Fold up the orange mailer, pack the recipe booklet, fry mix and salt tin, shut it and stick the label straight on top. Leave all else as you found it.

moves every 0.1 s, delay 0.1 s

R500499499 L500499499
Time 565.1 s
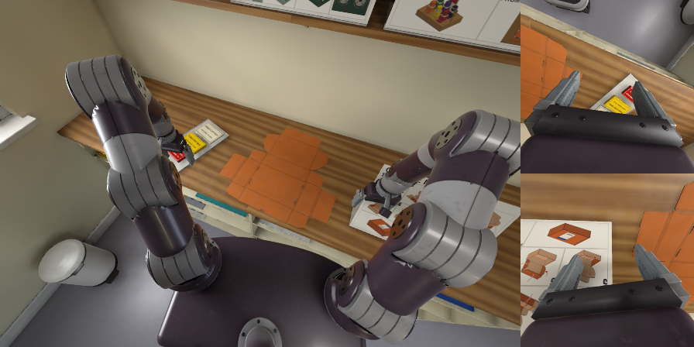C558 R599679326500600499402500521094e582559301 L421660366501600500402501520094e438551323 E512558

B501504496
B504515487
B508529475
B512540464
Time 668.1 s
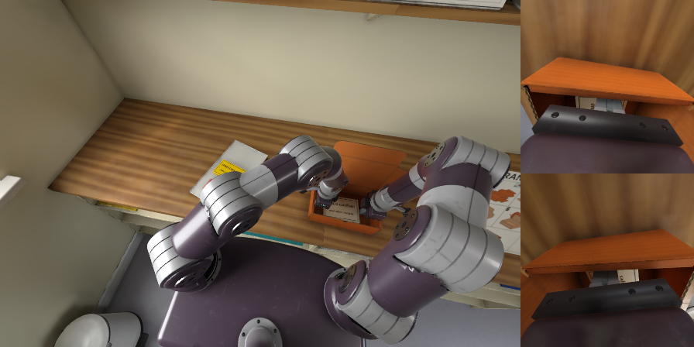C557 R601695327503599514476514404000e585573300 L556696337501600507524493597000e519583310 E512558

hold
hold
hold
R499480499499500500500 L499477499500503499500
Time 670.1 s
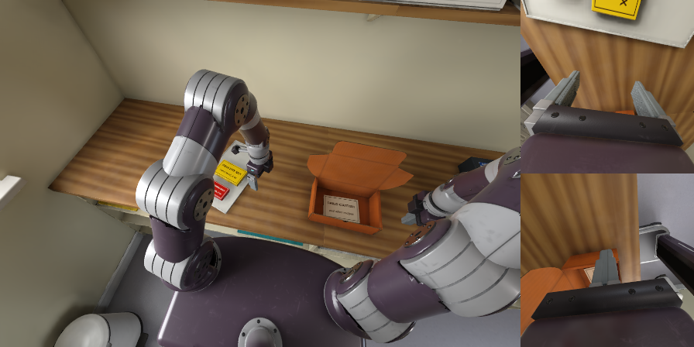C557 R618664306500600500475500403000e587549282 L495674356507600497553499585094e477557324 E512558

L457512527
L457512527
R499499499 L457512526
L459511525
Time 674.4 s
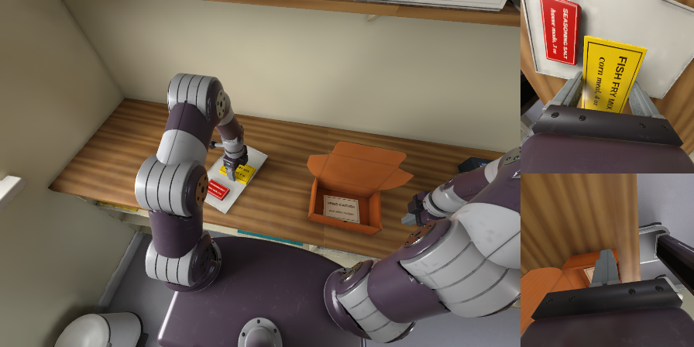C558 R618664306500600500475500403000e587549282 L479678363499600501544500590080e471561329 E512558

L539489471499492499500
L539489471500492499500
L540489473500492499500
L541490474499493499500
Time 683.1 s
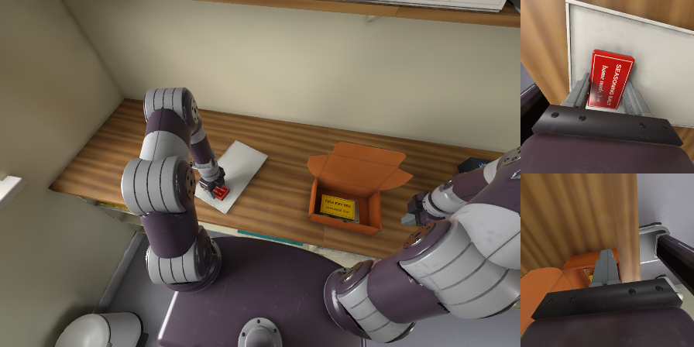C558 R618665306500600500475500403000e587550282 L452694352500600501551499586058e453569332 E512558

L506475497
L514470495499498500500
L527472493499495500500
L540479490500494500500
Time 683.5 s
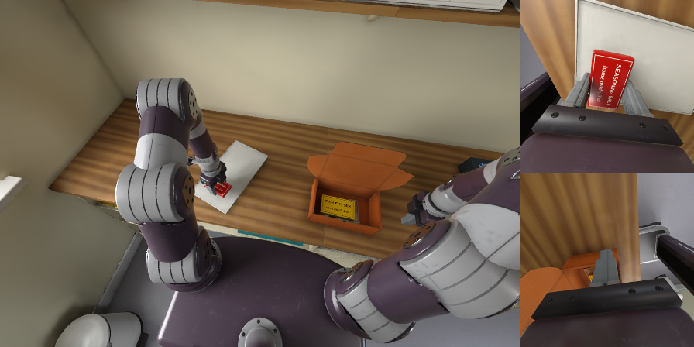C557 R618664306500600500475500403000e588549282 L459682350500600501548500588058e459559326 E512558

L546485488500493499500
L547488487499493499500
L547490487499493499500
L548490487500493499500
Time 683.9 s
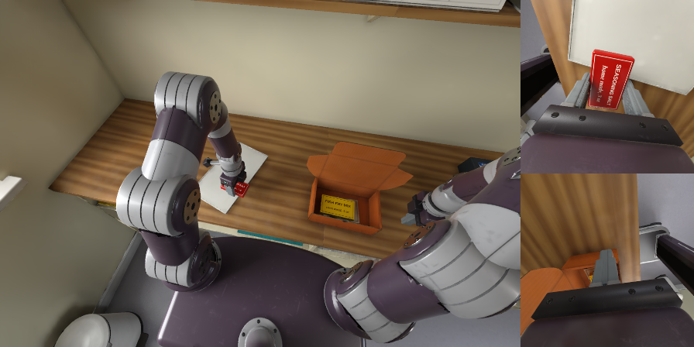C558 R618665306500600500475500403000e587550282 L479677345499600500538500592058e472555319 E512558

L548490487500493498500
L548490487499493498500
L548492489499494499500
L548493490500495499500
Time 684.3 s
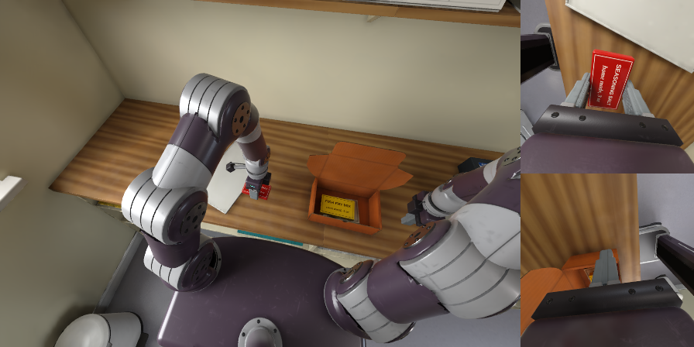C557 R618665306500600500475500403000e587549282 L500673340499600500529500596058e484553313 E512558

L548495490500496499500
L549496491499497498500
L549497493
L549498493500500499500
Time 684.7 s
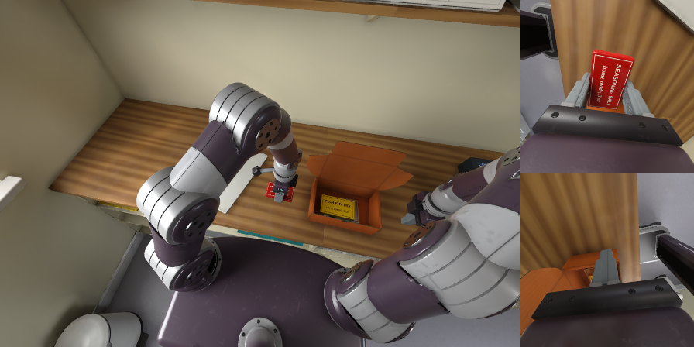C557 R618665306500600500475500403000e587549282 L521672337499600500524500597058e494556309 E512558

L549499493
L549499494
L549499494
L549499494
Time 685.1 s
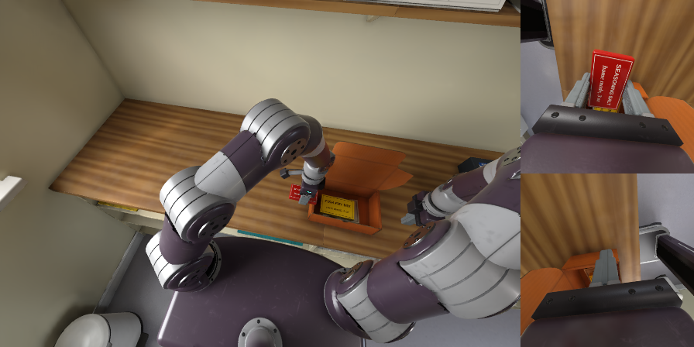C557 R618665306500600500475500403000e587549282 L543672334499600500525500597058e506562307 E512558

L549500494
L548501495
L546504497
L541507499
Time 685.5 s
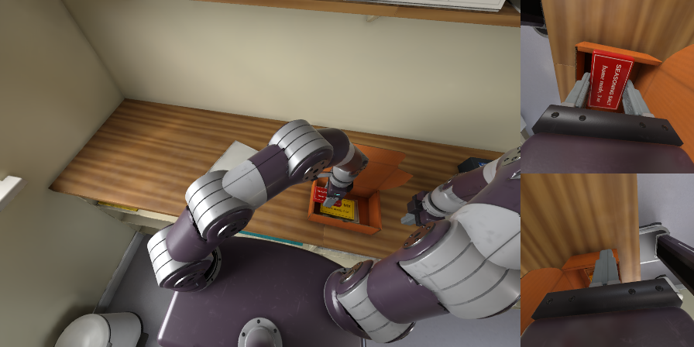C557 R618665306500600500475500403000e587549282 L564673333499600500525500597058e517572306 E512558

L525505499
L508501499
hold
hold
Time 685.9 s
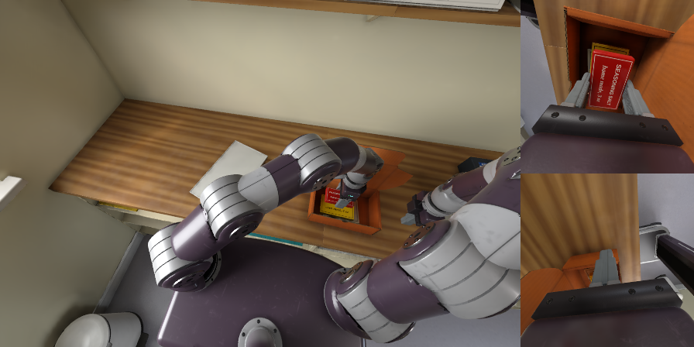C557 R618665306500600500475500403000e586549282 L571674332500600500525500597058e520577305 E512558

L499514500
L500529500
L499531500
L499525499
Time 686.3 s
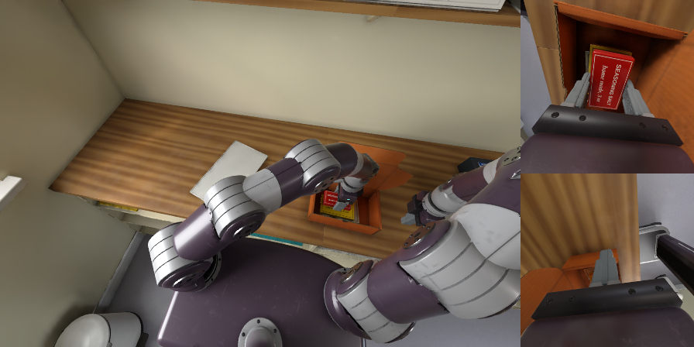C557 R618665306500600500475500403000e586549282 L571684333499600500525500597058e522584307 E512558

L498518499
L499510499
L499504499
L498501499500499500514
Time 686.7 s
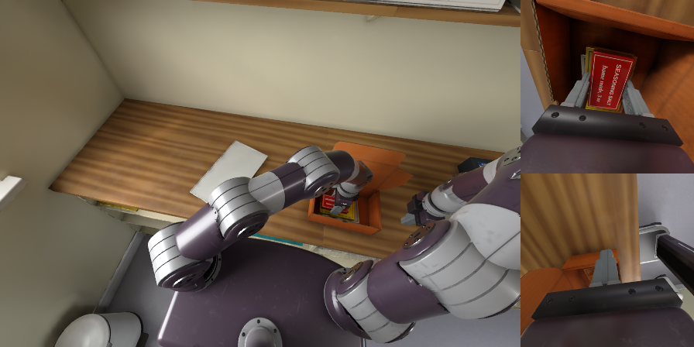C557 R618665306500600500475500403000e587549282 L571690333500600500525500597058e523588307 E512558

hold
hold
L499499499
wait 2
R491499504 L499478499501500499500
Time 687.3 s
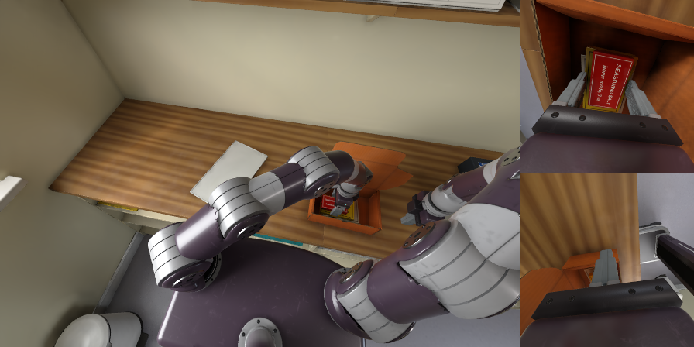C557 R618665306500600500475500403000e587549282 L571690333500600500524500597072e523588307 E512558

R484500508501499501500 L497457500501500498500
R480500509502499501500 L486456503
R480501510502500501500 L473465506500500498500
R480502510501500501500 L462480509
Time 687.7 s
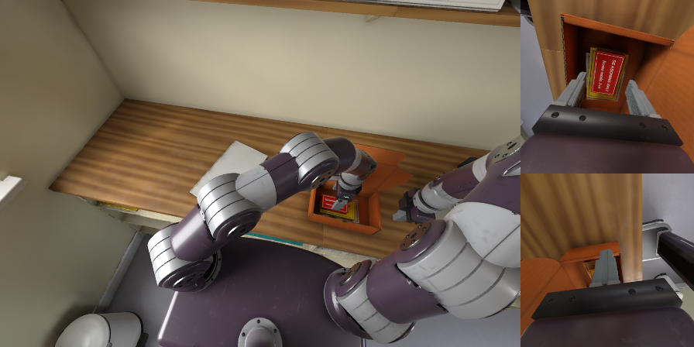C557 R610665311499600502476502403000e583549285 L565673334503600501524498597072e516572306 E512558

R481502510501500502500 L454493511501500499500
R481502510502499502500 L451499512501500499500
R481502510502499501500 L450499512500499499500
R481502510502500501500 L450499512500499499500
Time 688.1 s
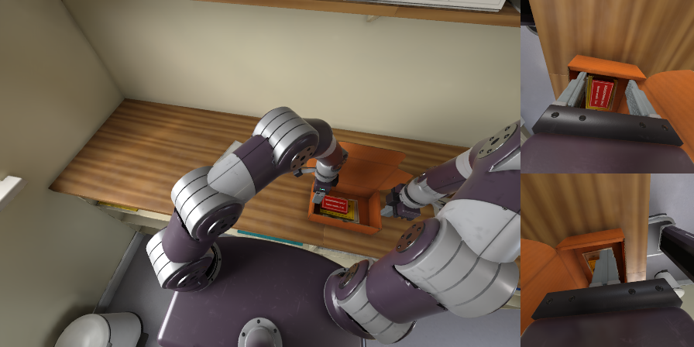C557 R602667316497600504477503403000e580549287 L545672339506600502523497597072e505563309 E512558

R480501510502500501540 L450500512501500499479
R480501510502499501540 L450500512501500499500
R481502510502499502538 L450499512
R481502510 L450499512501500499500
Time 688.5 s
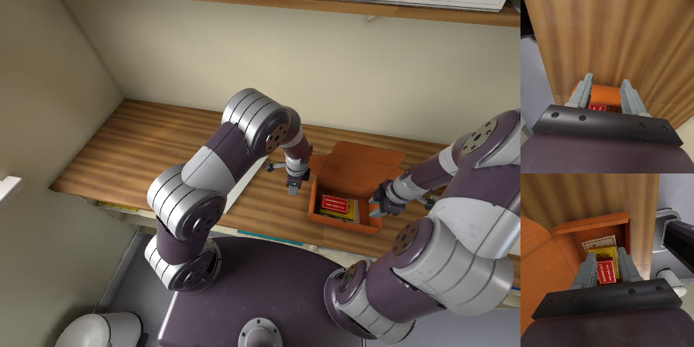C557 R594668321495600506477505403050e577550290 L524672345508600503523495597051e493557313 E512558

R481502510501500501500 L450500512
R480502510502500501500 L450500512501499500500
R480502510502499502500 L450500512501499499500
R481502509502499502500 L449500512
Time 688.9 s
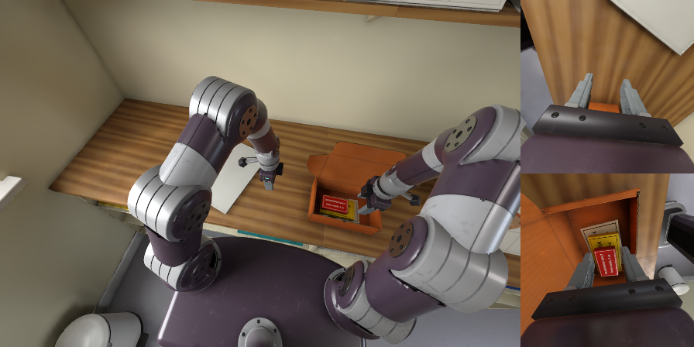C558 R586669325493599508478506403050e573551293 L503672351511599504522493597051e480555316 E512558

R481502509 L449500512501500499500
R481502510502500501500 L450500512
R481502510502499502500 L450500512501499500500
R482501510 L450500512501499500500
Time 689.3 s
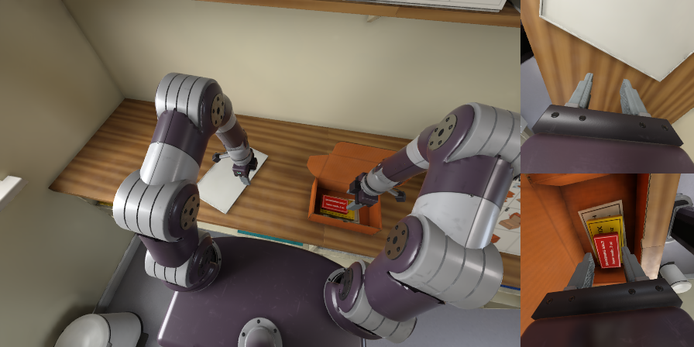C558 R578671330491599510478508403050e570552296 L482672356513599505522492597051e467555319 E512558

R483501509501500501500 L453499511501499499500
R489501505501500501500 L471499506
R496500501 L489500501
hold
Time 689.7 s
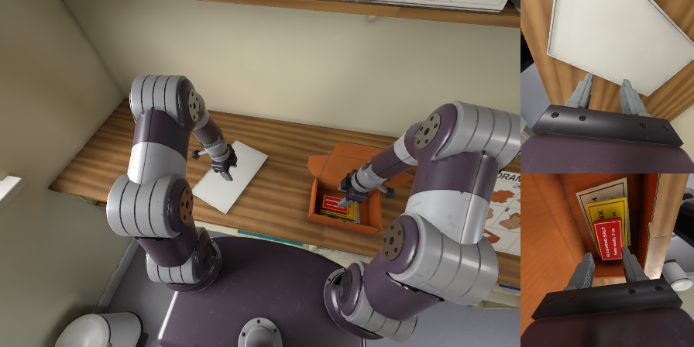C558 R574672333491599510478508403050e568553298 L469672359515599506521491597051e460556320 E512558

hold
hold
hold
R500497499 L500497499
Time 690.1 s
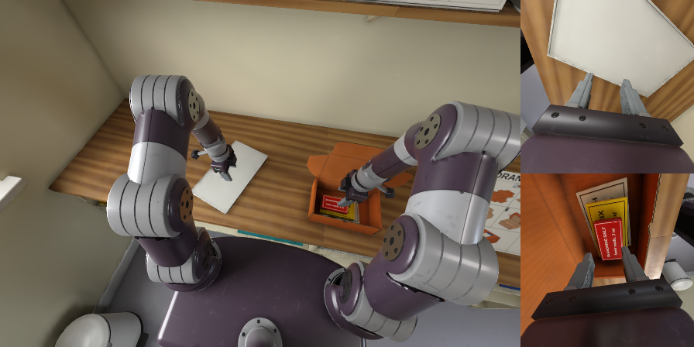C558 R573672333490599511478508403050e567553298 L469672359514599506521491597051e459556320 E512558

R500492499e501492501 L500492499e501492502
R500485499e501485502 L500485499e500485503
R500479499e500479501 L500478499e500479502
R500474499e500476499 L500474499e500476499
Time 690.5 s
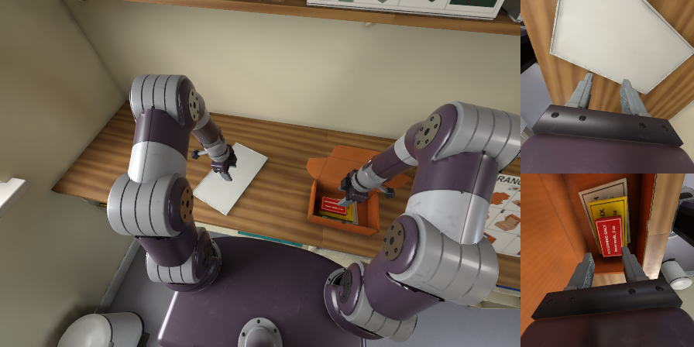C558 R573672333490599511478508403050e567553297 L469672359514599506521491597051e459555320 E512558

R499471499e499474497 L500472499e500475498
R499474499e499476499 L500474499e500476499
R500477499e501478501 L499476499e500478500
R500478499e501478500 L499477499e500478500
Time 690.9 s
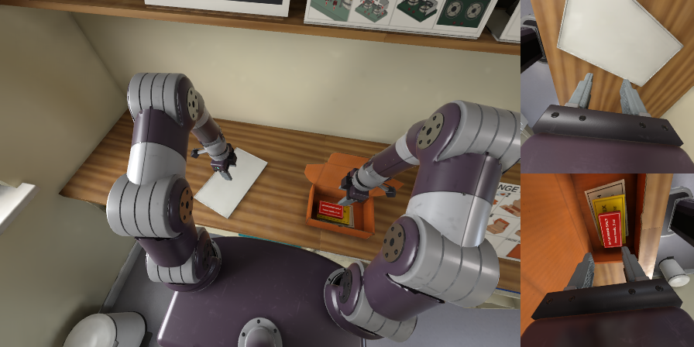C557 R573670333490599511478508403050e567551297 L469671359514599506521491597051e459555319 E512558

R500478499e500478500 L500478500e500479501
R500478499e500479501 L500479499e500479501
R500481499e501481502 L500481498e500481502
R499486499e502485504 L500486499e500485504
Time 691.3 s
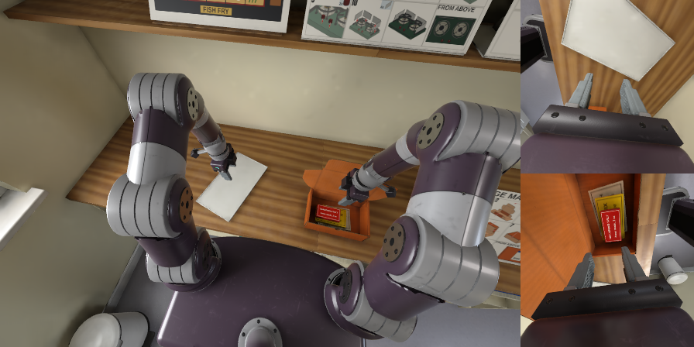C558 R574670333490599511478508403050e567552297 L469671359514599506521491597051e459555319 E512558

L500493499
R500498499
hold
hold
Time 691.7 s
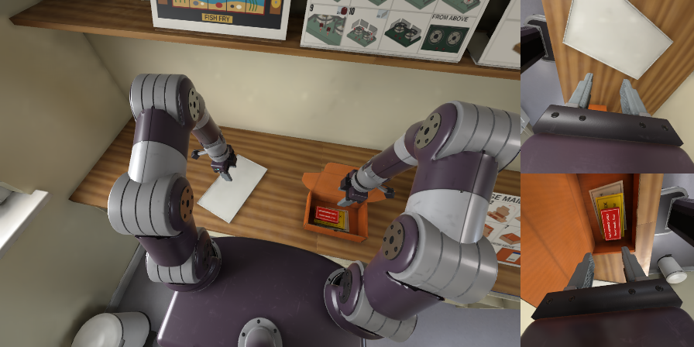C558 R573671333490599511478508403050e568552298 L469672359514599506521491597051e459555320 E512558

hold
hold
B498494500
B495483499
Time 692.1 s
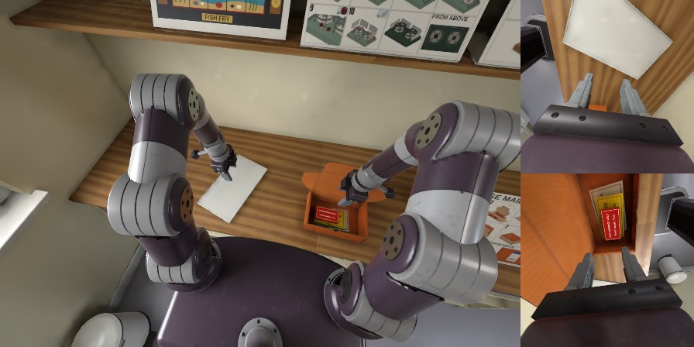C558 R574671333490599510478508403050e569552297 L469672359514599506521491597051e460555319 E512558

B492470497
R506500496501500501500 B489459496
B486451496
B484445496
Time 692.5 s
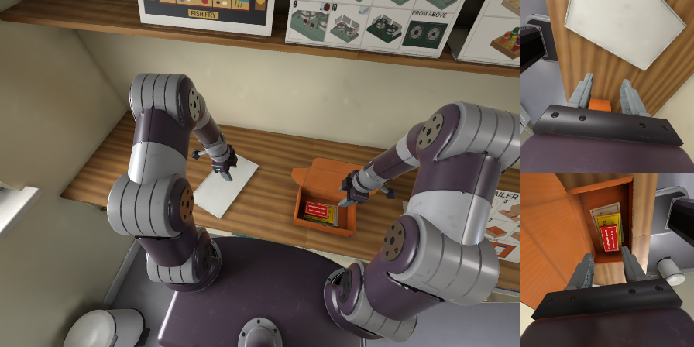C558 R574671332490599511478509403050e569552297 L470672359514599506521491597051e460555319 E512558

R499499499 B483442496
B483442495
B485447495
B487453496
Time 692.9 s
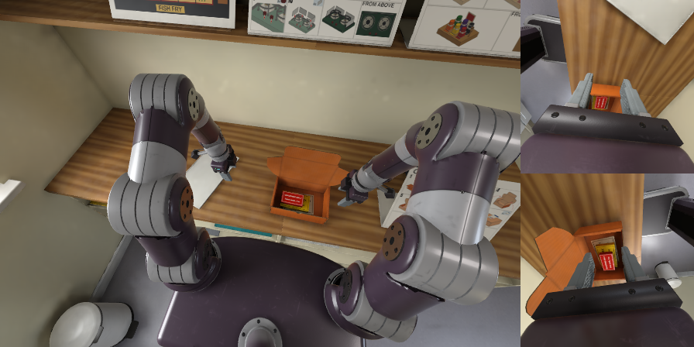C557 R573671333490599511478509403050e567552298 L469672360514599506521491597051e458555321 E512558

L498500501 B489462497
B493474498
B497487499
hold
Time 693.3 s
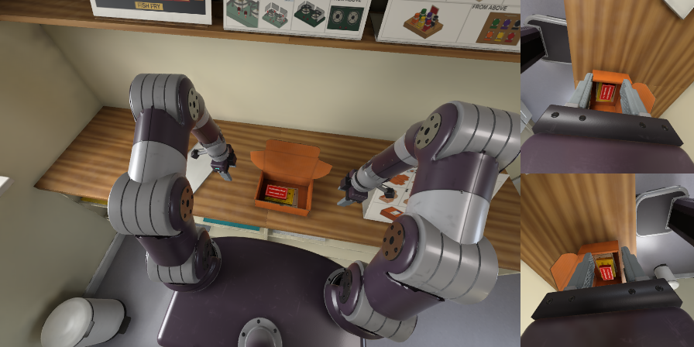C557 R572672334489599511478509403050e565552299 L468672360514599506521491597051e457555321 E512558

hold
hold
hold
hold
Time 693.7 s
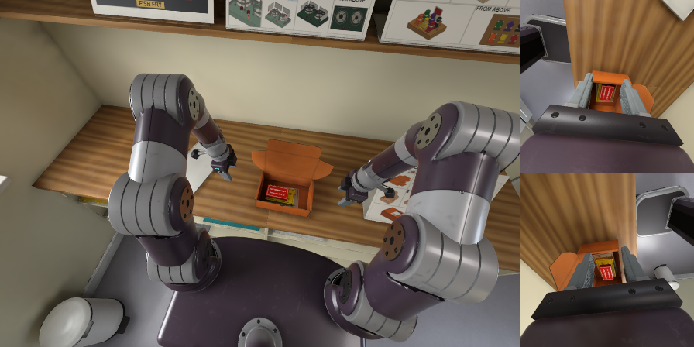C558 R574671333490599511478509403050e568552297 L469672359514599506521491597051e460555320 E512558

hold
hold
hold
hold
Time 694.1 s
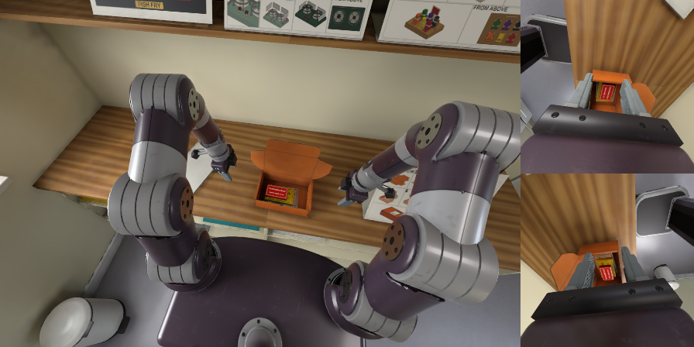C558 R573671333490599511478509403050e568552298 L469672359514599506521491597051e459555320 E512558

R500499502 L500499501
R504501516499500500500 L504500514499500500500
R508503531 L509502528
R509504539498500501500 L510503535498500501500
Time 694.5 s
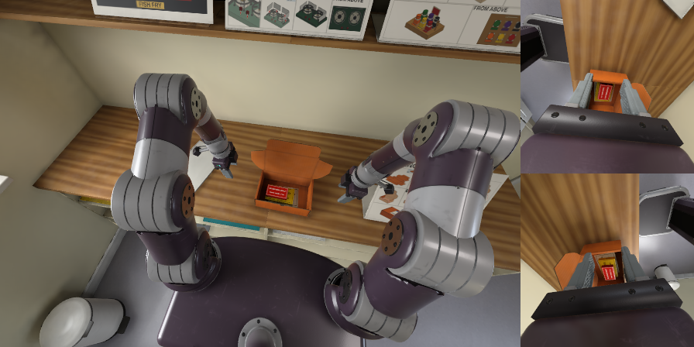C557 R575672341490599510478507403050e569555303 L471672367514599505521492597051e461558325 E512558

R509503541 L510503536498500501500
R509502540499500501500 L510503535499500501500
R508501537499500501500 L509501533499500500500
R508501536499500500500 L509501532499500500500
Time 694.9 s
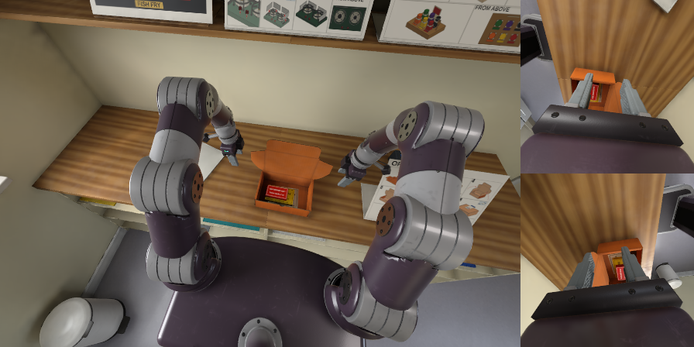C558 R579674358489599506478503402050e571564311 L475674382513599501521496598051e463566333 E512558

R504504535 L511504529
R486513523503500500500 L522513513502500500500
R470520509505501499500 L532520495505500499500
R474516500 L525516490
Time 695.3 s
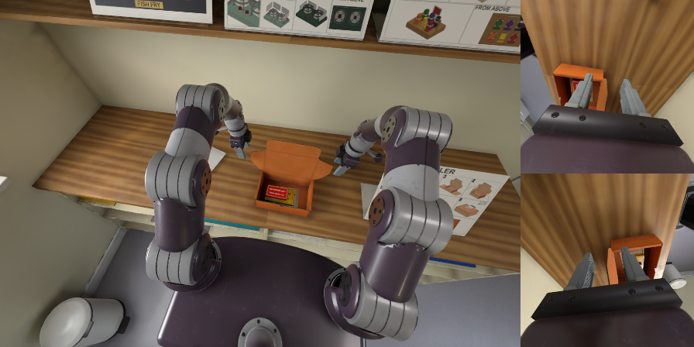C558 R574680368489599508478505403050e567572317 L485680388513599503521495598051e469574337 E512558

R486508498502500500500 L512508493
L504503497
R499501500
hold
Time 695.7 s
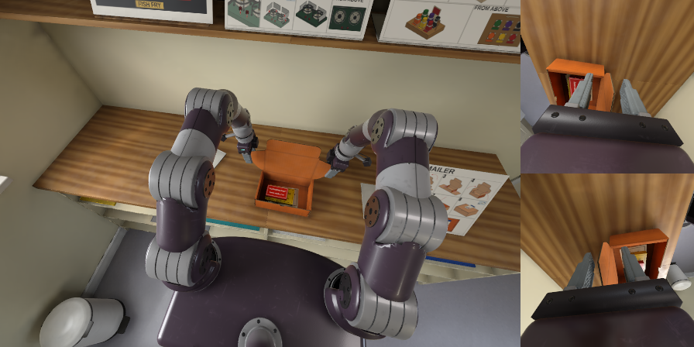C558 R571682369490599509478507403050e566573319 L488682387513599504521493597051e471575338 E512558

R500499499500500500460 L500499499500500500460
R499498499500500500460 L500499498500500500460
R499498499501500500469 L500499498500500500466
hold
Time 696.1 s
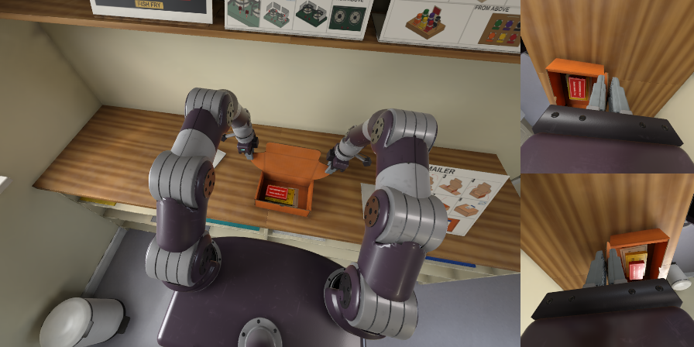C558 R571682369489599510478507403007e566573318 L488683387513599504521493597008e471575337 E512558

R500499498500501500500 L500499498500499499497
R499499495500508500500 L499499495500492499500
R498500492500515501500 L499499492500485499500
R497500490500517502500 L499499490500483499500
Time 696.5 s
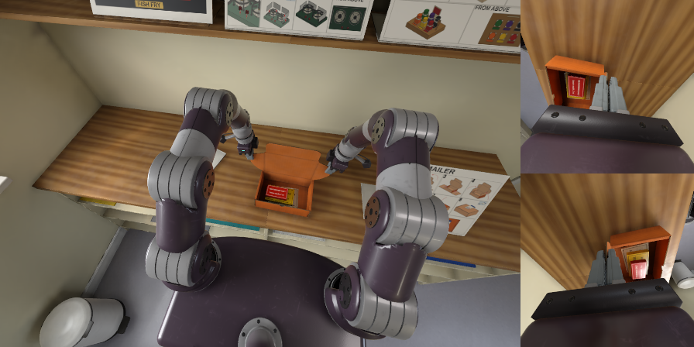C558 R571682367490599511466507406007e565571317 L488683385514599505509493599007e470573336 E512558

R496500490500517502500 L500499490500483499500
R496499491500517501500 L501499490500483498500
R495499492500517501500 L502499491500482498500
R493500492500518501500 L503499490500482499500
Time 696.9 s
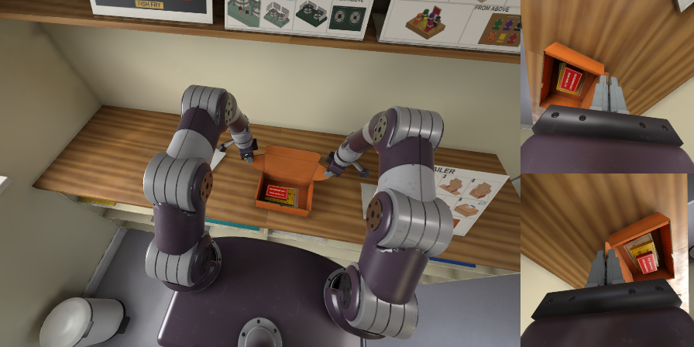C558 R569682364492599514443507418008e564569316 L487683382513599509482493598007e471571334 E512558

R492500492500518501500 L504499490499483499500
R492499493500517502500 L505499490499483498500
R491499493500517502500 L505499491500483498500
R491499494501517501500 L506499491500483498500
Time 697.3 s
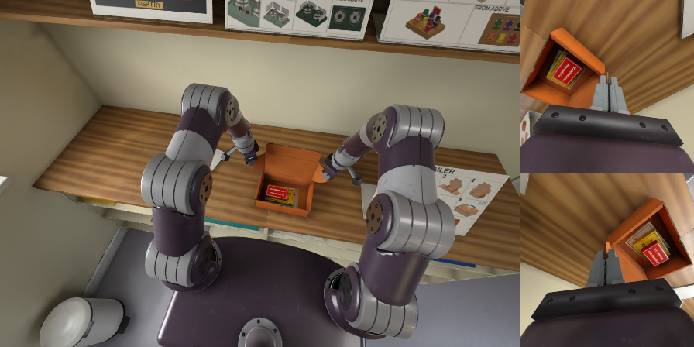C558 R567682361494599516422505438007e562567315 L489683378512598512456494590007e472569332 E512558

R491499494501517501500 L506499491500482498500
R491500495500517502500 L506499492500482499500
R491500495500517502500 L506499492499483499500
R491500496500517501500 L507499492499483498500
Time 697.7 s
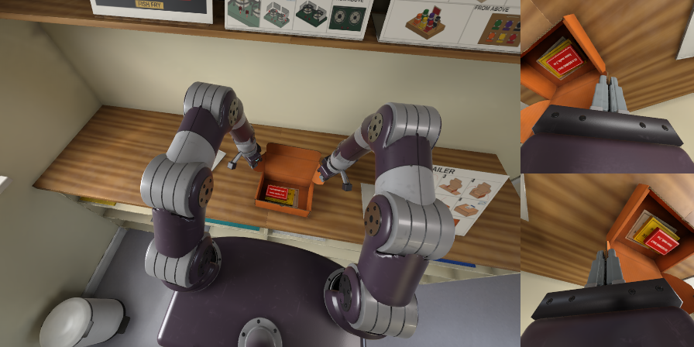C558 R563682359497598518408504461007e559565314 L491683375510598515433496575007e475567331 E512558

R490499496500517501500 L507499493500483498500
R490499497500517502500 L508499494500483499500
R490500498500517502500 L508499495500483499500
R490500498500517501500 L508499495500482498500
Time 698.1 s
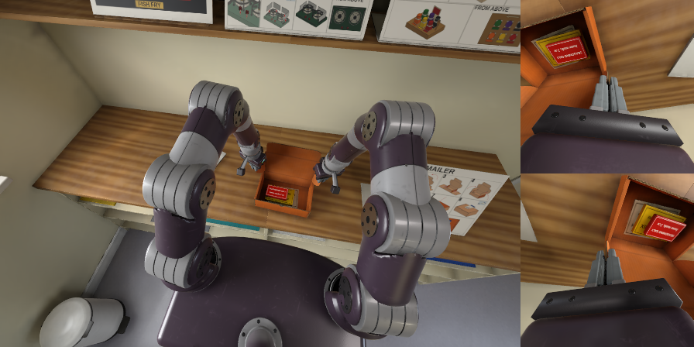C558 R560682358500598519401502487008e556564315 L494683373508598517416497554007e478566329 E512558

R490500498500517501500 L508500495500482498500
R489500499500517502500 L508499496500483498500
R490500500500517502500 L509499497500483499500
R490500500500517501500 L509499498500482499500
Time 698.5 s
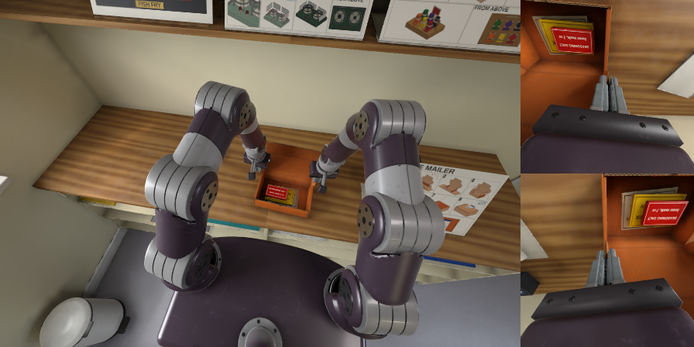C558 R556682358503598519401500515008e552564315 L497683371505598519404499529007e481566328 E512558

R490500501500517501500 L509499497500482498500
R489500502500517501500 L509499498500483498500
R490500502500517501500 L509499499500483499500
R490500502501517501500 L509499500500483499500
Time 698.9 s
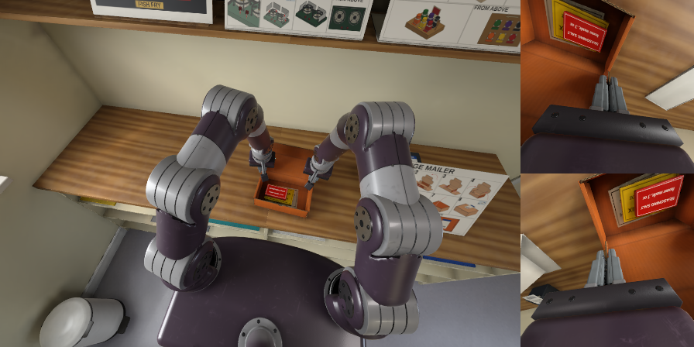C558 R552682360507598518409499541007e548565315 L501683371501598519400501502007e484567326 E512558

R491500503501517502500 L509499500500483498500
R491500504500517502500 L508499500500483498500
R492499504500516501500 L508499500500484498500
R495500502500510501500 L505499500500490499500
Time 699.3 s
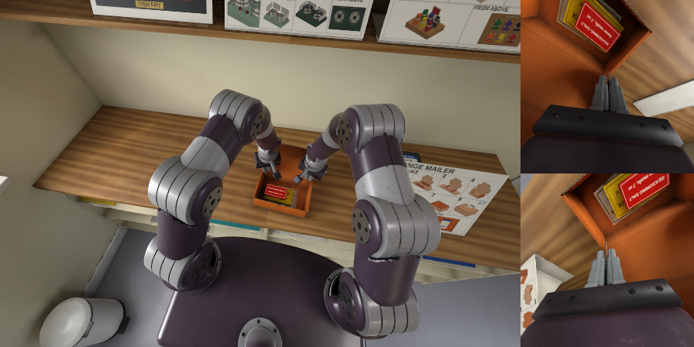C558 R549682361509598516423497563007e545567315 L505683371498598519403503476007e487569325 E512558

R497500500
hold
hold
L496497501500504500522
L490496502500507500500
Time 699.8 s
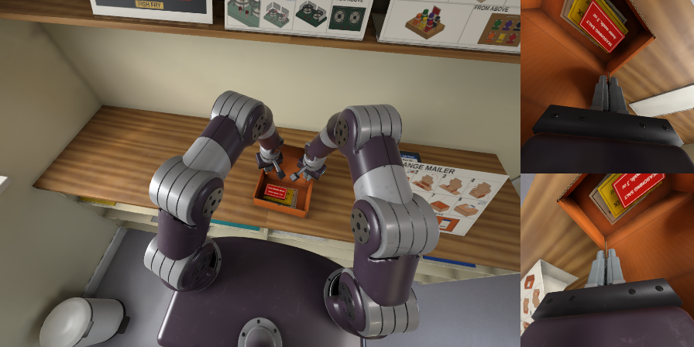C558 R548682362509598516425496566007e545567315 L505683371498598519404503474007e487569326 E512558

L483494498500505500500
L476493493500501500500
L468493494499493499500
L466494497497486497500
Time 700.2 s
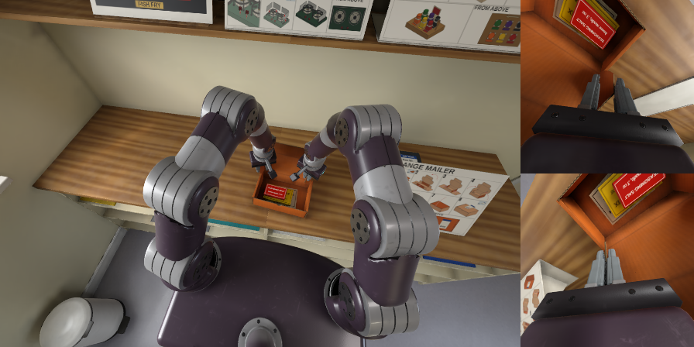C558 R548683362509598516425496566007e545567315 L497681370500598519403504478029e480564325 E512558

L470497500496485496500
L475499503495485495500
L479499504494485494500
L481500505494486494500
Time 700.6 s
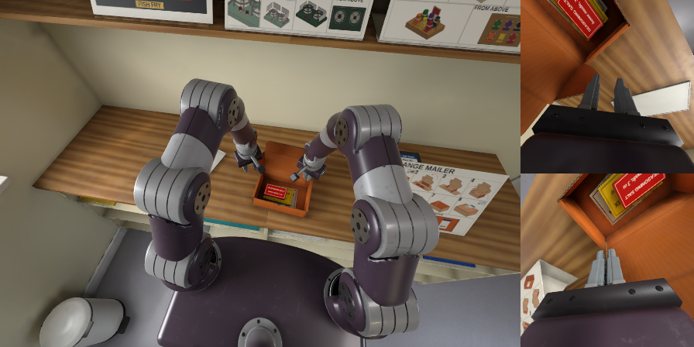C558 R548683362509598516424496565007e545567315 L484679371503599512411508455029e472563328 E512558

L483500506494486494500
L484499506494485493530
L488499507495485493500
L492500510495486494500
